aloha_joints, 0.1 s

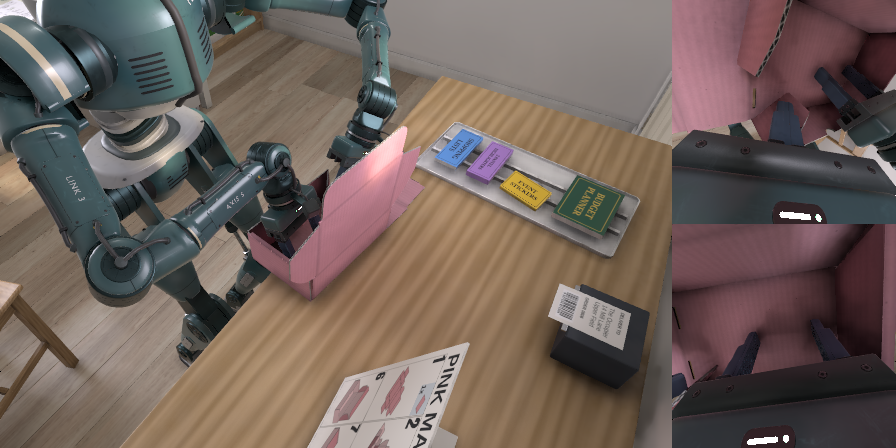R joints 59 23 -87 112 39 -92 90, 407 -40 17, 36 -2 -93, -7 -100 0, 71. L joints 67 49 -87 108 97 -58 37, 391 96 50, -11 -53 -84, -19 -82 54, 0. Torso joints 387. Base. Camera 753 -505 744, -34 57 -75, 85 52 0
[1.162, 0.861, -1.511, 1.881, 1.687, -1.020, 0.654, 0.00, 1.024, 0.407, -1.510, 1.948, 0.681, -1.606, 1.572, 0.64, 0.387, 0.000, 0.000, 0.000]

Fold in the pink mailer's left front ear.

[1.182, 0.828, -1.539, 1.937, 1.607, -1.041, 0.762, 0.00, 1.008, 0.409, -1.523, 1.925, 0.678, -1.570, 1.557, 0.63, 0.386, 0.000, 0.000, 0.000]
